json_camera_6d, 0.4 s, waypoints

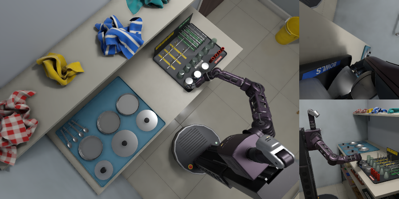R 304 -132 1312, -74 -22 63, -35 93 -8, 65, tips 17 4 106, 18 88 105, 2 75 106, -10 90 102, -24 88 86. Base. Camera 1290, 0 -21 -98
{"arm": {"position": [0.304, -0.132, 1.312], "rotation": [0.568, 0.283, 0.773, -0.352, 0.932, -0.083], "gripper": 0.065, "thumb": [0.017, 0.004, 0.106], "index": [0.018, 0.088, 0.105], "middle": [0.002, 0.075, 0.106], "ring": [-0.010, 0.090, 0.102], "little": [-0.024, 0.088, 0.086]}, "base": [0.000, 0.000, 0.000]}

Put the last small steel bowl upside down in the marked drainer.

{"arm": {"position": [0.308, -0.130, 1.316], "rotation": [0.570, 0.284, 0.771, -0.352, 0.932, -0.084], "gripper": 0.050, "thumb": [0.016, 0.025, 0.104], "index": [0.018, 0.089, 0.104], "middle": [0.004, 0.058, 0.103], "ring": [-0.010, 0.089, 0.102], "little": [-0.024, 0.088, 0.086]}, "base": [0.000, 0.000, 0.000]}
